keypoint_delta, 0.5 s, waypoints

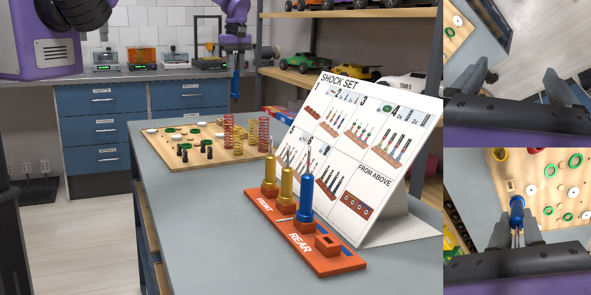R 44 171 1304, 0 100 1, -93 0 -36, 23. L -464 66 1484, 0 100 0, -88 0 48, 94. Base. Camera 1220, 0 31 95, 100 0 0

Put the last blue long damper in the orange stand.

R540475292479500491521500508 L500500500 B500500500
